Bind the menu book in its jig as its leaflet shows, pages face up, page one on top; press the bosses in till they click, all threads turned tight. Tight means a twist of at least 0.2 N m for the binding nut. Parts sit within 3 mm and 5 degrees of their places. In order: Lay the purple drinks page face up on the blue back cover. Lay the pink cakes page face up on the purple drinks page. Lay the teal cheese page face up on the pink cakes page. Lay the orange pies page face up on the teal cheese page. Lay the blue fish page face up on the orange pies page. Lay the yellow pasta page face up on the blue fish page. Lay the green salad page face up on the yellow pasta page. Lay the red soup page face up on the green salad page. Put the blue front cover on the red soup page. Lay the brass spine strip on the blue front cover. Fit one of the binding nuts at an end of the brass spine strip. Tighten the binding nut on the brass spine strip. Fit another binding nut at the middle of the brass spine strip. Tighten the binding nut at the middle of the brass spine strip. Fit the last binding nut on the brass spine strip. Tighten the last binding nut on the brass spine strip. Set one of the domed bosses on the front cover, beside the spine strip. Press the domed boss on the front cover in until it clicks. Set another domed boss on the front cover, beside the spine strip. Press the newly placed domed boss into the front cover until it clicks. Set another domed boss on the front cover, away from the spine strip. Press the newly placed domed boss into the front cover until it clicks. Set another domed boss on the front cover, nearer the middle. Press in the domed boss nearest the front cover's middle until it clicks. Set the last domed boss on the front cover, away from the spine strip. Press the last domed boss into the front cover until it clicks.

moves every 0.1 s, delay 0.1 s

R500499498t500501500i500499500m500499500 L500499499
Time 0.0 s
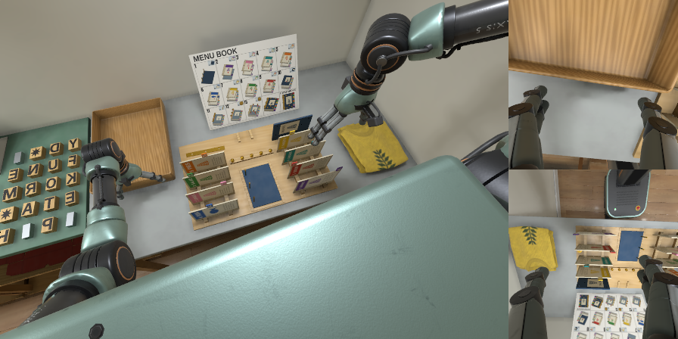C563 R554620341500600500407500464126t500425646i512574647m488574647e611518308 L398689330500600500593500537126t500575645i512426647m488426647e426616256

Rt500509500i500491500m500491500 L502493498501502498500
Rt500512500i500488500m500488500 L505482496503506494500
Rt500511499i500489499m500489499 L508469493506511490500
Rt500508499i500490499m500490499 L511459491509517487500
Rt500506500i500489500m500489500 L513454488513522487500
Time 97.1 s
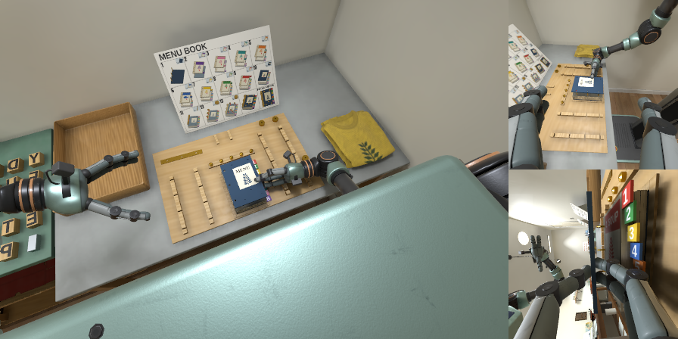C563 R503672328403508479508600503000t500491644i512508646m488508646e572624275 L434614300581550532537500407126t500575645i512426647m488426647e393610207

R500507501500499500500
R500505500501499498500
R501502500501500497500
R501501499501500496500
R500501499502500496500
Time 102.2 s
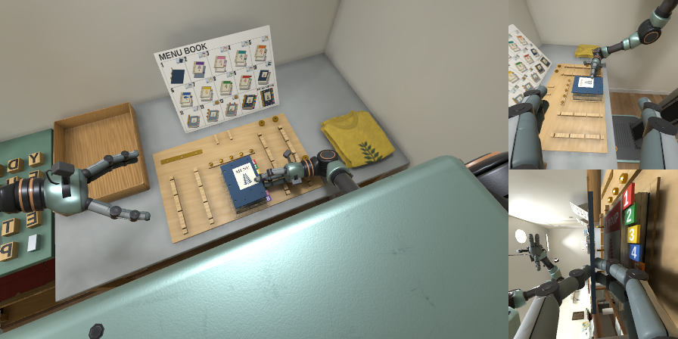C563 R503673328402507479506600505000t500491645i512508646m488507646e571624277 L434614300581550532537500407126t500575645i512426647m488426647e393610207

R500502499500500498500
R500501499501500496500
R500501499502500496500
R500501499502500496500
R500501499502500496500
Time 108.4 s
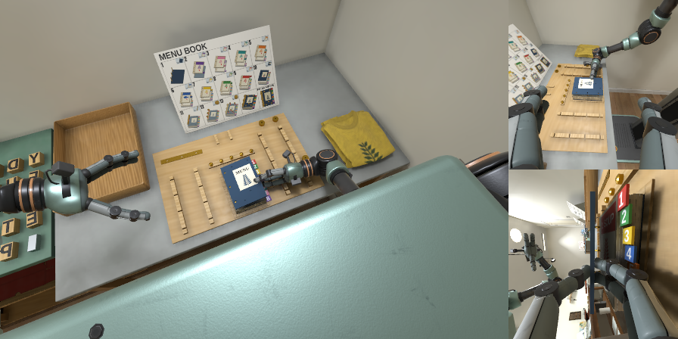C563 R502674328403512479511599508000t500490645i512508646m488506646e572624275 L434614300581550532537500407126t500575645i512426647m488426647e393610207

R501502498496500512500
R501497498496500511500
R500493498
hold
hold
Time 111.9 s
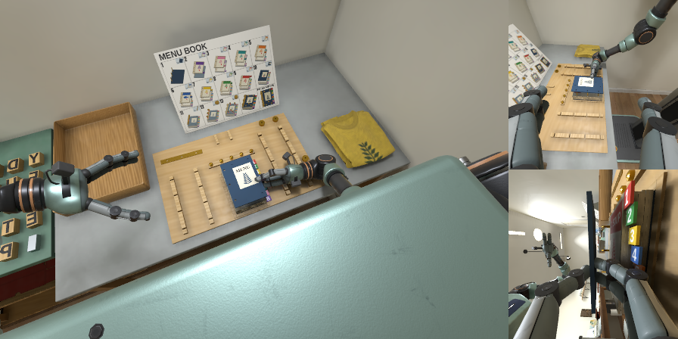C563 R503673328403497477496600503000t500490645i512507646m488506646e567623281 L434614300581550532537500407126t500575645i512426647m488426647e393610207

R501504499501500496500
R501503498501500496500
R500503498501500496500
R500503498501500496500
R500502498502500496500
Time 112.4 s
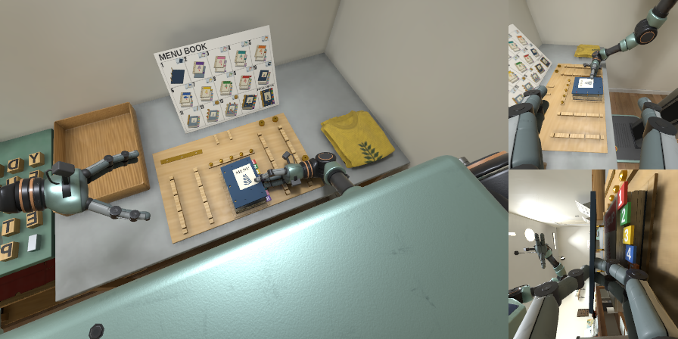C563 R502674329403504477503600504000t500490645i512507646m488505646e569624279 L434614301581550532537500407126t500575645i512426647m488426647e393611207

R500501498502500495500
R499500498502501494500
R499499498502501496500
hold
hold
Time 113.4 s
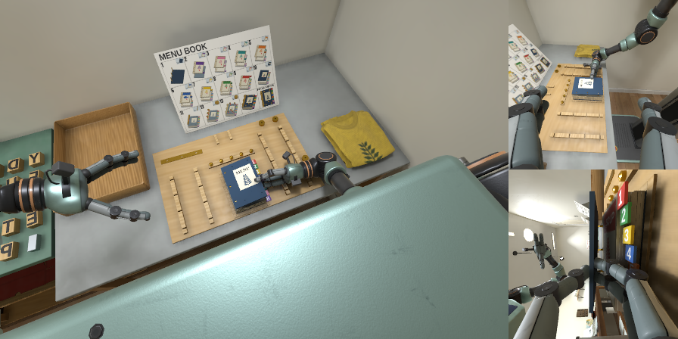C563 R503673328403501477500600503000t500490645i512507646m488506646e568624280 L434614301581550532537500407126t500575645i512426647m488426647e393610207

R499494498
hold
hold
hold
hold
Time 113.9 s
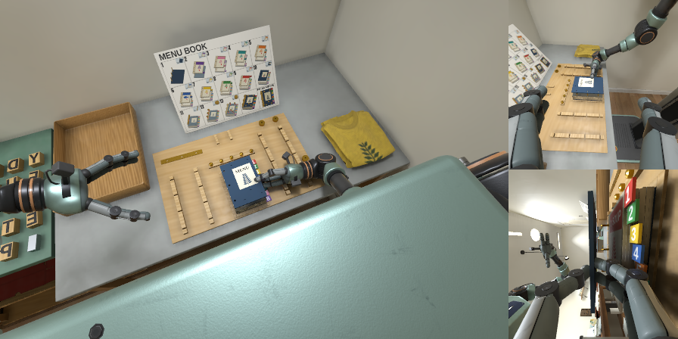C563 R502672328403498477498600502000t500490645i512507646m488507646e568624279 L434614300581550532537500407126t500575645i512426647m488426647e393610207

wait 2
R502504500500500501500
R502508500
R501506500501500499500
R501504499502500497500
R501503499502500496500
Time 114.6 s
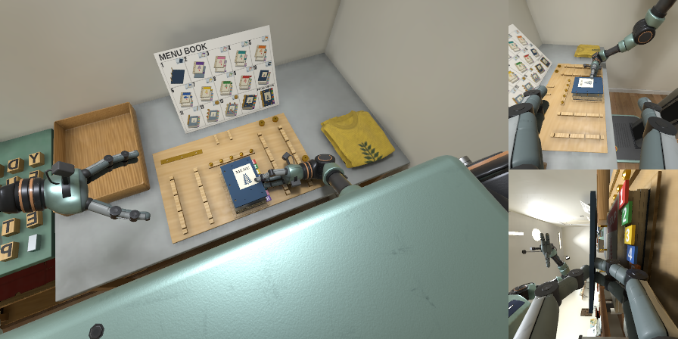C563 R503674329403498477498600503000t500490645i512507646m488506646e567623282 L434614301581550532537500407126t500575645i512426647m488426647e393610207

R500502499502500496500
R500502498502500496500
R500502498502500496500
R499500498502500495500
R499499498502500494500i500480490
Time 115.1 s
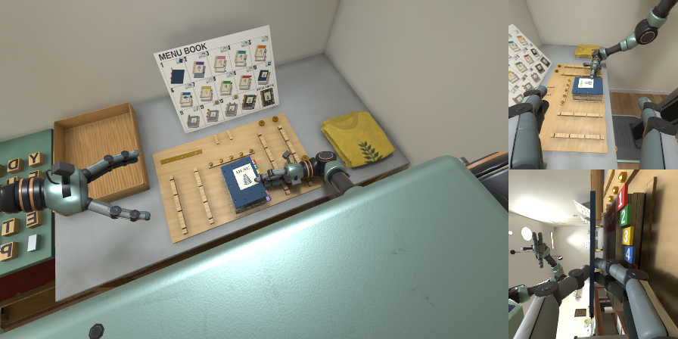C563 R503674329403506477505600506000t500490645i512507646m488506646e570624278 L434614301581550532537500407126t500575645i512426647m488426647e393610207

hold
R500500498
hold
hold
R501501498497500506500
R501502498495500512500
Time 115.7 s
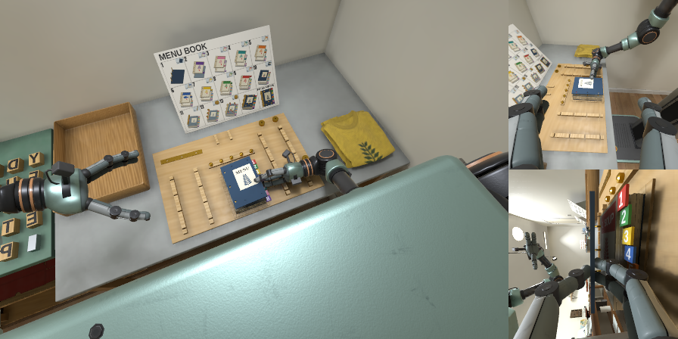C563 R503674328403510477509599507000t500490645i512508646m488506646e570624278 L434614300581550532537500407126t500575645i512426647m488426647e393610207

R500497498496500510500
R499492497498500506500
hold
hold
hold
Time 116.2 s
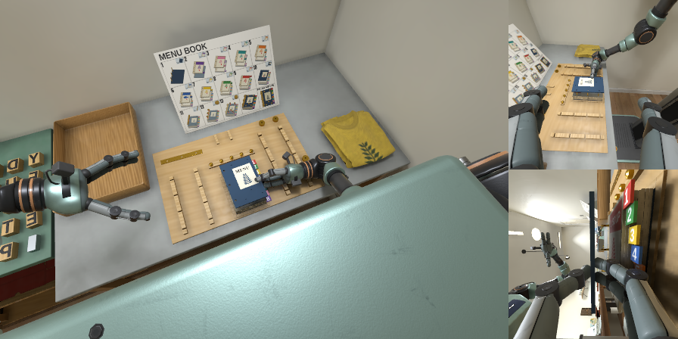C563 R503672328403497477497600502000t500491645i512508646m488507646e568623280 L434614300581550532537500407126t500575645i512426647m488426647e393610207

R500499500
hold
hold
R501501500503501495500
R501503500505502491500
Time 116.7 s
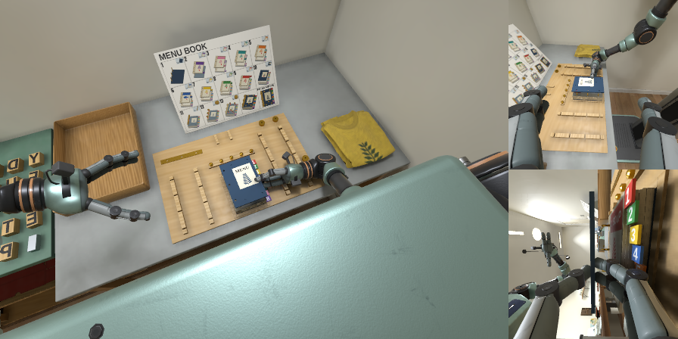C563 R503672328403498477497600503000t500491645i512508646m488507646e569624279 L434614300581550532537500407126t500575645i512426647m488426647e393610207

R501503499504502493500
hold
hold
hold
R500497499501500498500
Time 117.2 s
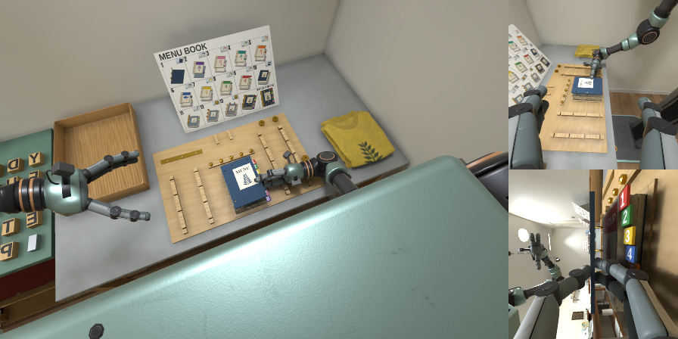C563 R503674329402507479506600507000t500491645i512508646m488507646e571624277 L434614301581550532537500407126t500575645i512426647m488426647e393610207

R499494498502500496500
R499492498502499495500
R500492498502500495500
R500496499501500496500
R500500499501500498500
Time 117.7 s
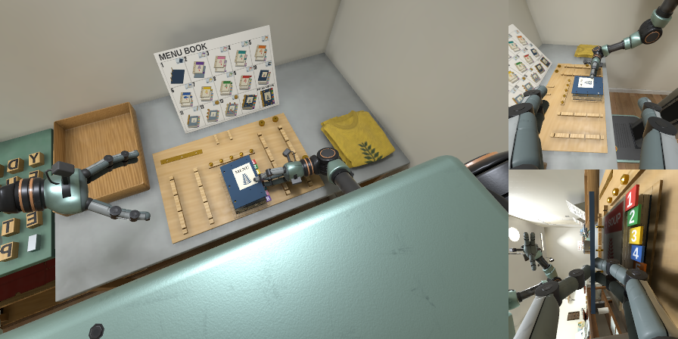C563 R502671328403516479514599510000t500491645i512508646m488507646e574623272 L434614300581550532537500407126t500575645i512426647m488426647e393610207

hold
hold
hold
hold
R500500499
R500501499
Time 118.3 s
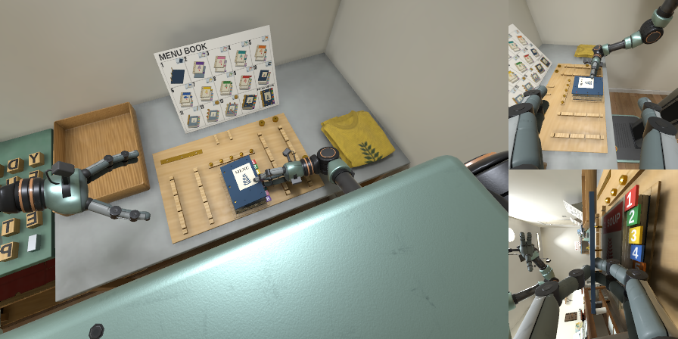C563 R502672328404517479515598510000t500491645i512508646m488507646e574623272 L434614300581550532537500407126t500575645i512426647m488426647e393610207

R501502499
R501502499500500499500
hold
R500501499
hold
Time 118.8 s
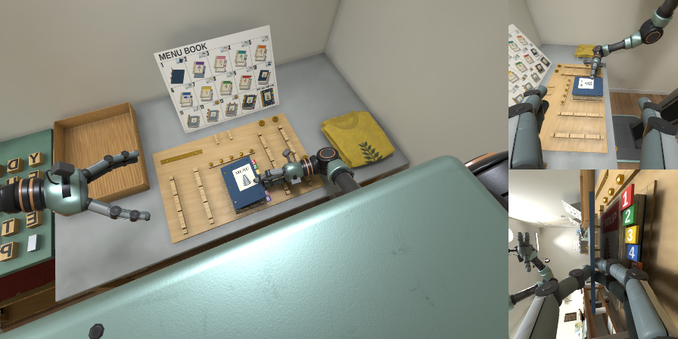C563 R502673328404518479516598510000t500491645i512508646m488507646e574623272 L434614300581550532537500407126t500575645i512426647m488426647e393610207

hold
R501499500
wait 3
Rt500515493i500489495m500490496
R501497499t500499500i500499500m500499500
R501496499t500499500i500501500m500501500
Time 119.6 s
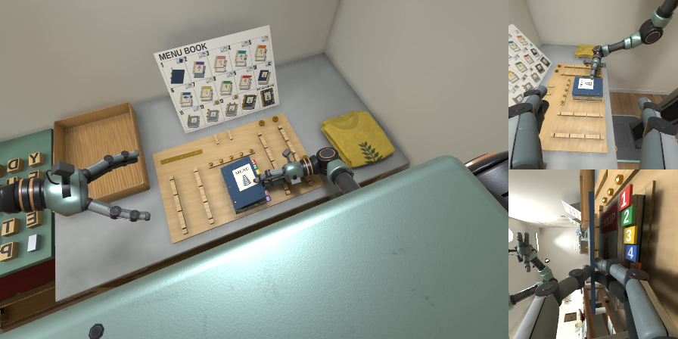C563 R502673328404518479516598510002t500490645i512509646m488508647e574623272 L434614300581550532537500407126t500575645i512426647m488426647e393610207

R503496500t500498500i500503500m500502500
R511496502t500498499i500504499m500504499
R521495504t500494500i500507500m500508500
R528493506501500498500m500507500
R529489508502500495500
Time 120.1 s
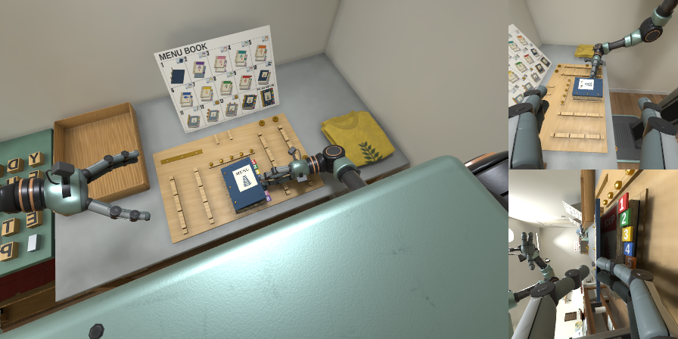C563 R510671330404519479517598511015t500483645i512516647m488515647e580621273 L434614300581550532537500407126t500575645i512426647m488426647e393610207

R528484512505500487500t500498500
R526481513508500480500
R523479513510500476500
R520480512510500474500
R519481512510501474500
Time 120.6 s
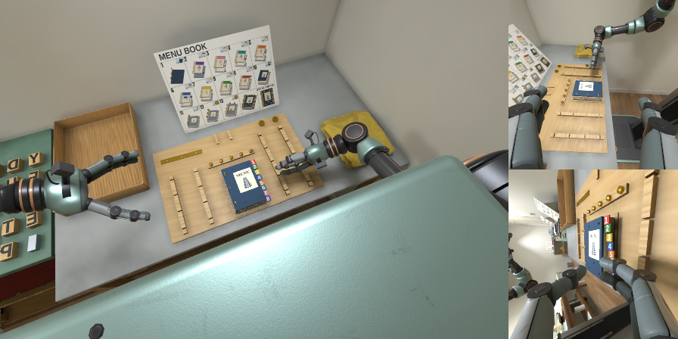C563 R523662337418555484551583524019t500482645i512517647m488517647e599611274 L434614300581550532536500407126t500575645i512426647m488426647e393610207

R519482512510501475500
R515485510508500481500
R511489507506500486500
R506495503503500493500
R502498500
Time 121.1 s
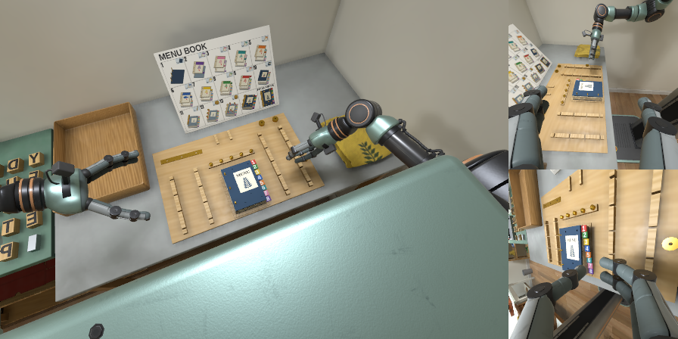C563 R531656342440579493574559532019t500482645i512517647m488517647e607603277 L434614300581550532537500407126t500575645i512426647m488426647e393610207

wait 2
Rt500497501i500503501m500503501
Rt500484505i500517504m500516504
Rt500468505i500532504m500536504
Rt500454500i500546500m500543500
Rt500459496i500537497m500540496
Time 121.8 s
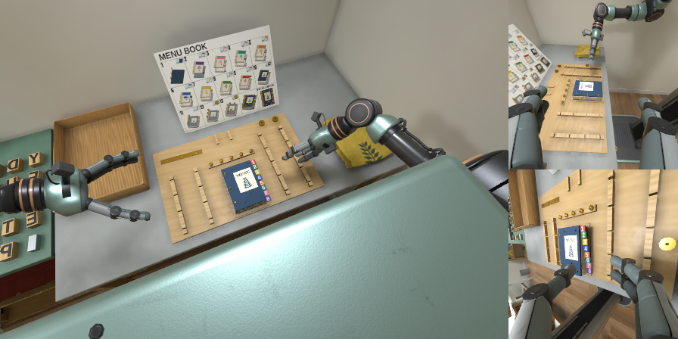C563 R531656342439579493574559532081t500450651i512548652m488549651e607603277 L434614300581550532537500407126t500575645i512426647m488426647e393610207

Rt500475495i500526495
hold
Rt500497498
hold
R500496499 L500497499
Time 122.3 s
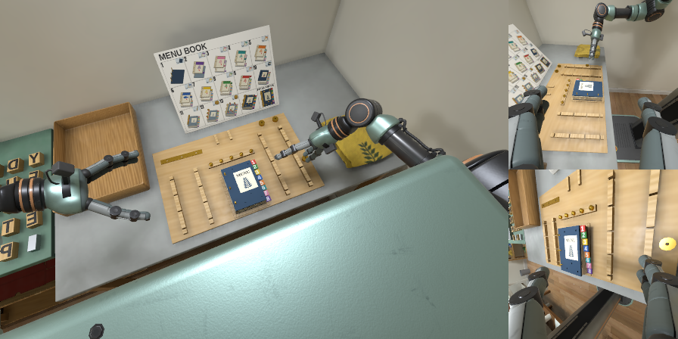C563 R531656342439579493574559532126t500426646i512574647m488573647e607603277 L434614300581550532537500407126t500575645i512426647m488426647e393610207

R500490499t500499500e500491500 L500490499e500491500
R501482499e499483500 L500482499e501483500
R501479499e499479500 L500479498e501479500
R501480498e499481500 L500480498e501480500
R500486499e498487499 L500486499e502487500
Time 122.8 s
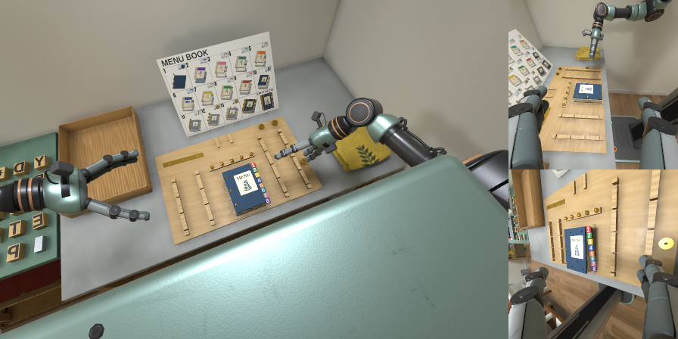C563 R531656342439579493574559532126t500425646i512574647m488573647e607603278 L434614300581550532536500407126t500575645i512426647m488426647e393610207

hold
R500499499
hold
hold
L501499498
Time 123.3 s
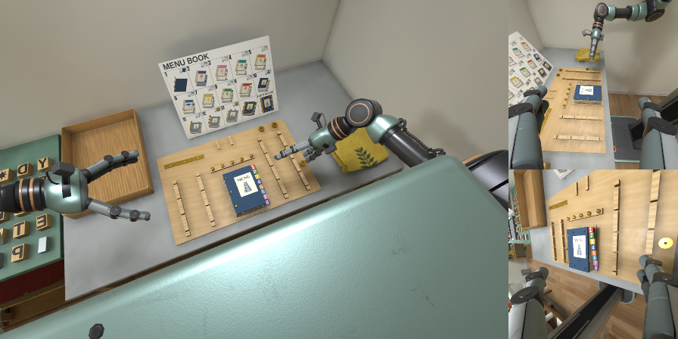C563 R531657342439579493574559532126t500425646i512574647m488573647e607603277 L434614301581550532537500407126t500575645i512426647m488426647e393610207

R500499501502498500500t500507500i500494500m500494500
R498500507506492500500t500512500i500488500m500489500
R495502515511486499500t500511500i500489500m500489500
R493506524517480497500t500509499i500490499m500490499
R491512530520476494500t500507499i500490499m500490499
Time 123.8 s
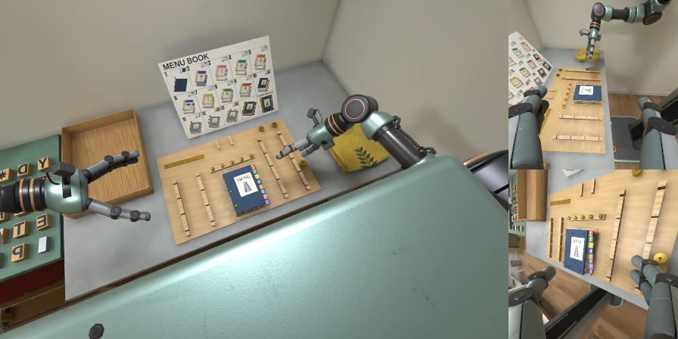C563 R529658348442581494566551555105t500438646i512560647m488560647e599609281 L434614301581550532537500407126t500575645i512426647m488426647e393611207

R488519535521474491500t500506500i500489500m500490500
R483524535519474488500t500506500i500488500m500488500
R478528532516475484500t500507500i500488496m500488497
R473529526513477480500t500508500i500488492m500489493
R469526519510478479500t500508500i500486485m500487486
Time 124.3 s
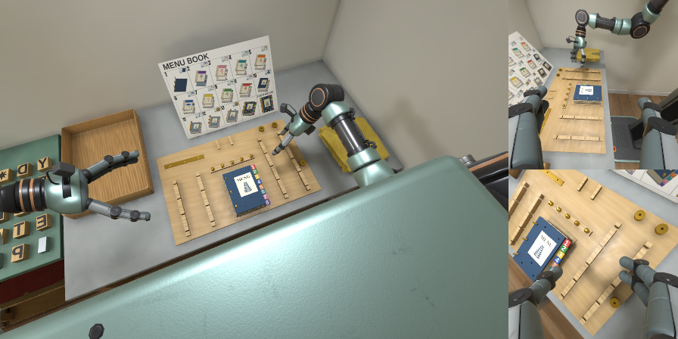C563 R520672366465594499538516591075t500449646i512541643m488541644e566620291 L434614300581550532537500407126t500575645i512426647m488426647e393610206

R469519511506480479500t500508497i500488488m500488487
R471512505504482480500t500509493i500490492m500489491
R474506502503485483500t500509490i500491498m500490497
R482501500502489487500t500513487i500494499m500494499
R489499500502493492500t500511491i500495500m500495500
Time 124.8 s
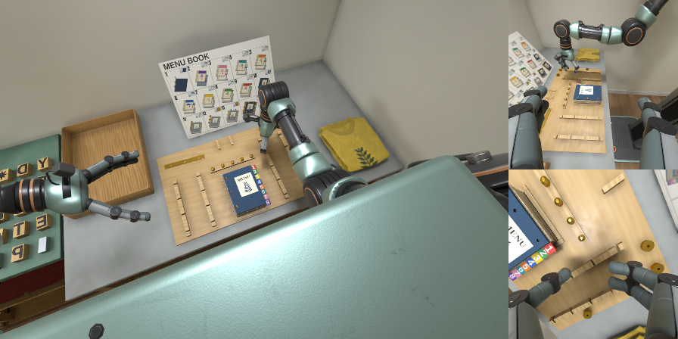C563 R507679370497600499511502599043t500465635i512524631m488524631e538619296 L434614300581550532537500407126t500575645i512426647m488426647e394610206

R496499500501497496500t500508495
Rt500505498
Rt500505499
Rt500505500
hold
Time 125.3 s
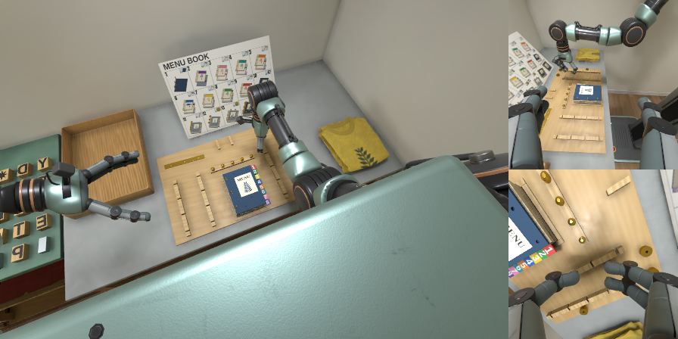C563 R505679370500600499508500600029t500475629i512522631m488522631e535618296 L434614300581550532537500407126t500575645i512426647m488426647e394610206

hold
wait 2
B501500502
B502503512
B505508528
B508513544
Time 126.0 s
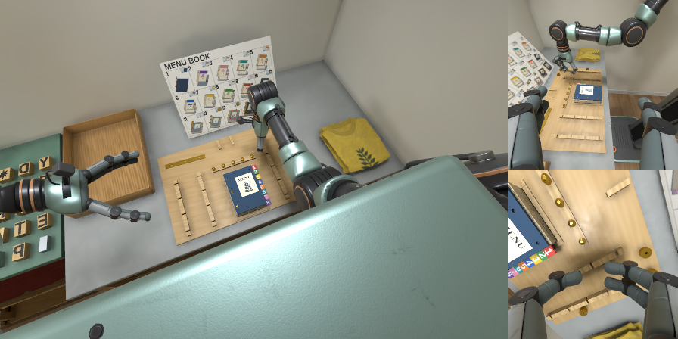C563 R505679370500600499508501600027t500477629i512522631m488522631e532618297 L434614300581550532537500407126t500575645i512426647m488426647e392610205

B511517556
B512520566
B513521569
B512520568
B511518561
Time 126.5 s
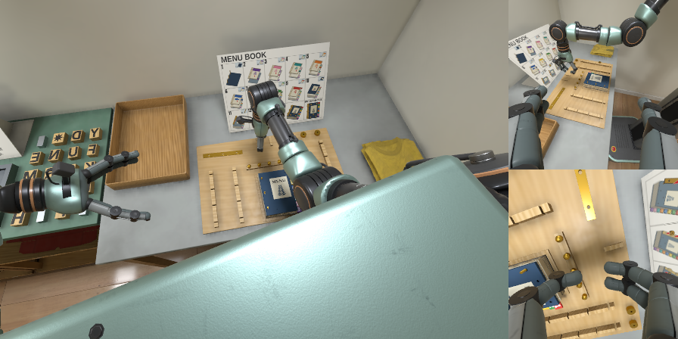C563 R505679370501600499508501600027t500477629i512522631m488522631e533618297 L435614300581550532537500407126t500575645i512426647m488426647e394610204

B509515553
B507511540
B504506524
hold
hold
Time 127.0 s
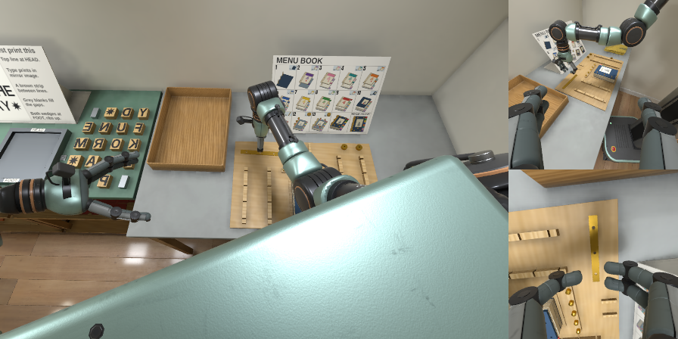C563 R506679370501600500508500600027t500477629i512522631m488522631e537618296 L435614300581549532537500407126t500575645i512426647m488426647e395610206

hold
hold
hold
hold
hold
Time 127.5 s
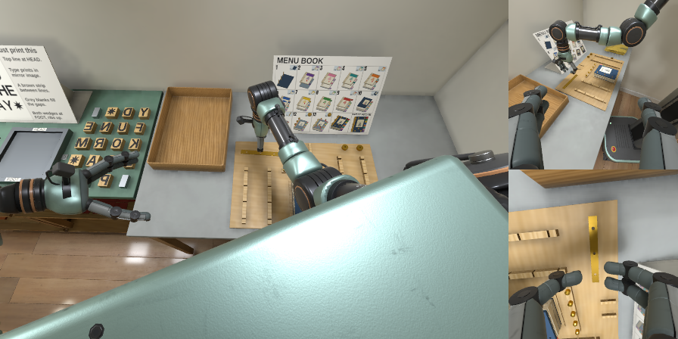C563 R505679370500600500508500600027t500477629i512522631m488522631e535618296 L434614300581550532537500407126t500575645i512426647m488426647e394610206

hold
hold
R503497501
R503498502
R502514502
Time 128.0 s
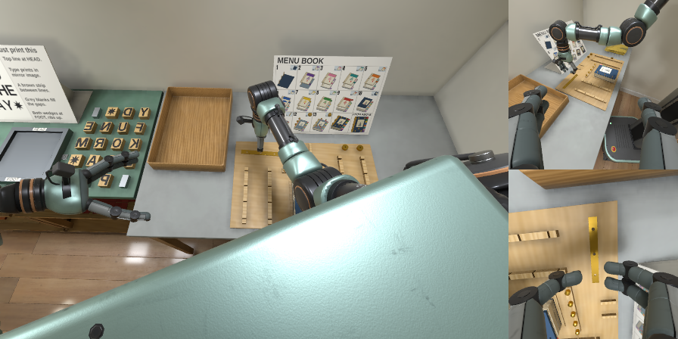C563 R506678370500600500508500600027t500477629i512522631m488522631e535618297 L434614300581550532537500407126t500575645i512426647m488426647e394610206

R501533500
R501536499
R501528499501500501500
R501522499
R501518499
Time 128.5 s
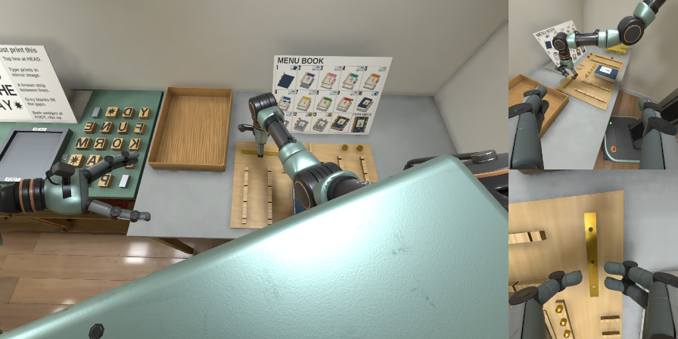C563 R506693370500600500508500600027t500477629i512522631m488522631e535617299 L434614300581550532537500407126t500575645i512426647m488426647e394610206

R501510499
hold
hold
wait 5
R500500500
R500502500
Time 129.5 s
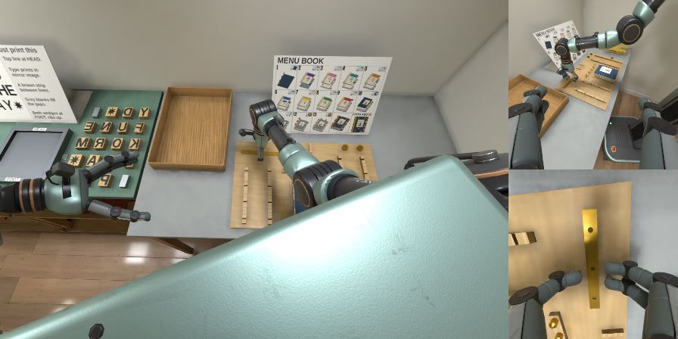C563 R506697370500600500508500600027t500477629i512522631m488522631e535616300 L434614300581550532537500407126t500575645i512426647m488426647e394610206

R500504500
R500505499
R500505500
R501505499
R501504499
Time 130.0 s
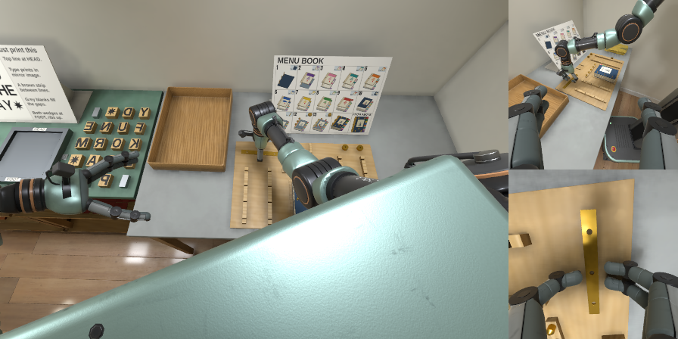C563 R505700371500600500508500600027t500477629i512522631m488522631e534615301 L434614300581550532537500407126t500575645i512426647m488426647e394610206

R501504499
R501499499
Ri500501500
hold
hold
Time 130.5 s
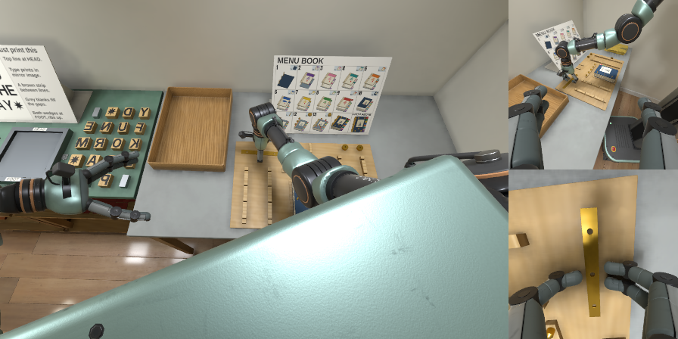C563 R506701371500600500508500600027t500477630i512522630m488521630e534615301 L434614300581550532537500407126t500575645i512426647m488426647e394610207

Rm500501500
hold
Rt500503500i500497500m500497500
Rt500505500i500495500m500495500
R501500500
Rt500503500i500495500m500495500
R501500499t500502500i500495500m500495500
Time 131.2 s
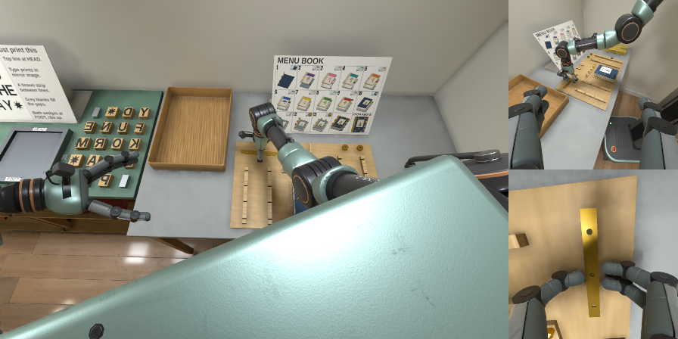C563 R505701371500600500508500600019t500481629i512518630m488518630e534615302 L434614300581550532537500407126t500575645i512426647m488426647e394610206

Rt500503500i500495500m500495500
Rt500503500i500495500m500495500
Rt500504500i500495500m500495500
Rt500500499i500499500m500499500
R501501499t500502498i500498499m500498499
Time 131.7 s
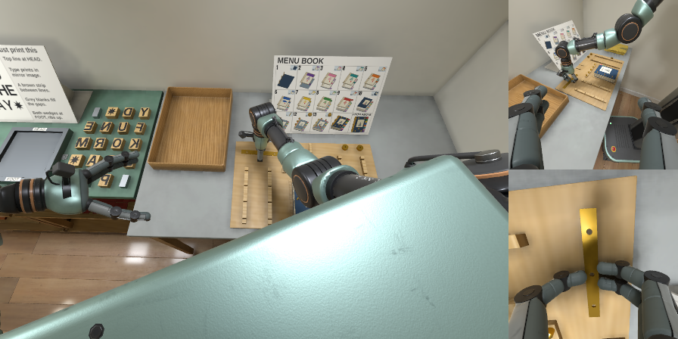C563 R505701371500600500508500600013t500483630i512512631m488512631e534615302 L434614300581550532537500407126t500575645i512426647m488426647e394610207

Rt500503498i500498498m500498498
Rt500504499i500497499m500497499
R501500499
hold
Rt500504498
R501500499
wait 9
R501497499
R501494499
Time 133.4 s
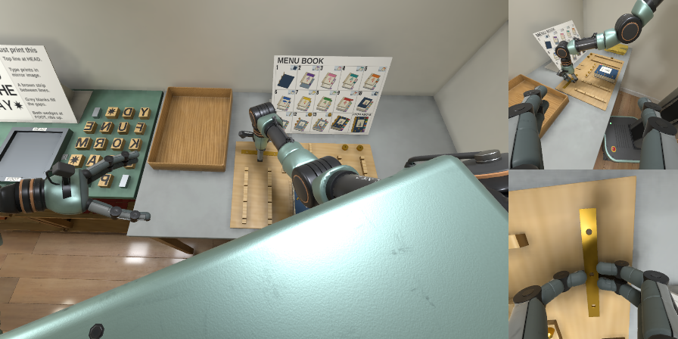C563 R506700371500600500508500600012t500483630i512512631m488512631e535615301 L434614300581550532537500407126t500575645i512426647m488426647e394610206

R500489499
R501485498t500505498i500496498m500496498
R503477495500497500500
R507471489499491499500t500506497i500495497m500495497
R515475474500477500500
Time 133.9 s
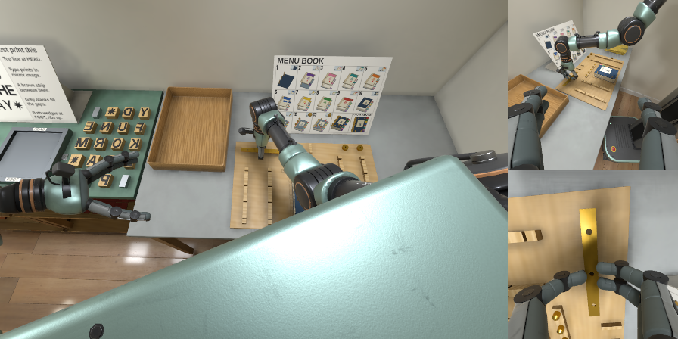C563 R507691369500600500502500600012t500483630i512512631m488512631e536618296 L434614300581550532536500407126t500575645i512426647m488426647e394610206

R524484459500464500500t500507496i500494497m500494497
R530490449499457500500
R531493446499454500500
R533496444499452500500
R532497445499453500500
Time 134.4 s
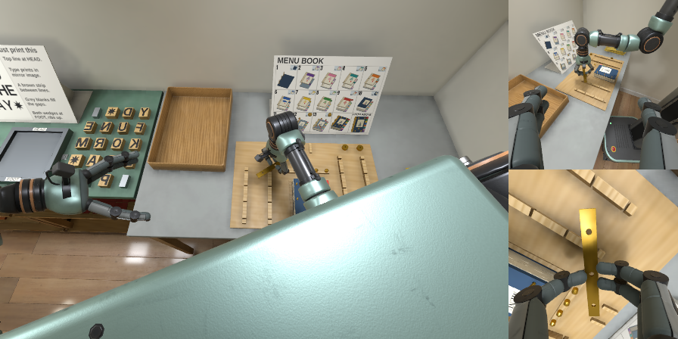C563 R521685343500600500432500573012t500483630i512512631m488512631e550627269 L434614300581550532536500407126t500575645i512426647m488426647e394610207

R532497444500452499500
R530496448500455500500
R526497455499462500500
R519498469499473500500
R510500482499484500500
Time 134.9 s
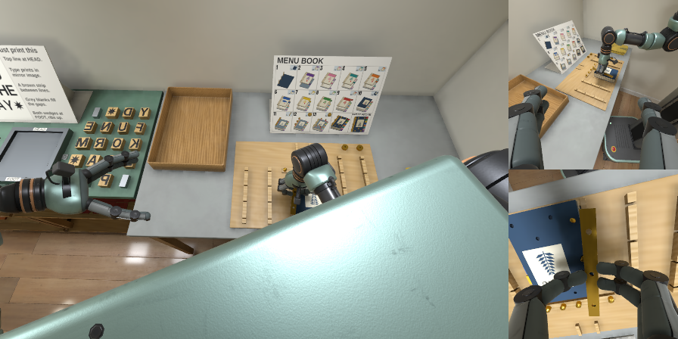C563 R534684319500600500400500509012t500483630i512512631m488512631e566624246 L434614301581550532536500407126t500575645i512426647m488426647e393611207

R504500493
hold
hold
hold
hold
R501500499500500499500
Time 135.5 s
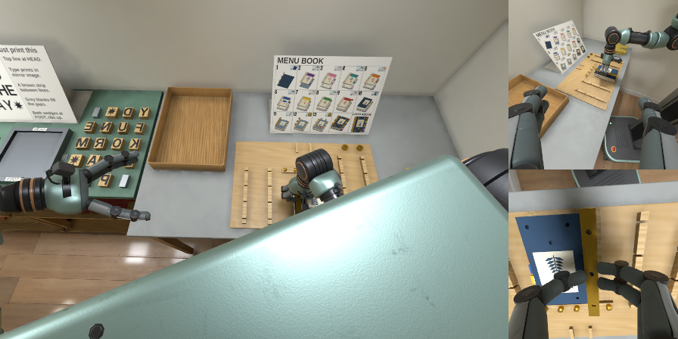C563 R535684317500600499400500503012t500483630i512512631m488512631e567623244 L434614301581550532537500407126t500575645i512426647m488426647e394611207

R501502500501500497500
R500504500501500496500
R500504500
R500504500
R502505499
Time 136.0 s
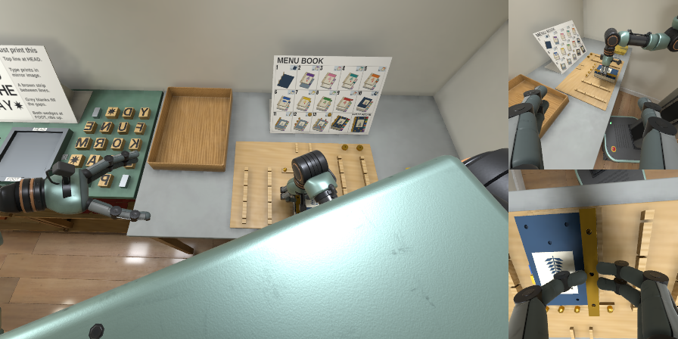C563 R536686317504600500400504503012t500483630i512512631m488512631e564624244 L434614301581550532537500407126t500575645i512426647m488426647e394611207

R502505499
R501505499
R500505499
R500505499
R501504499
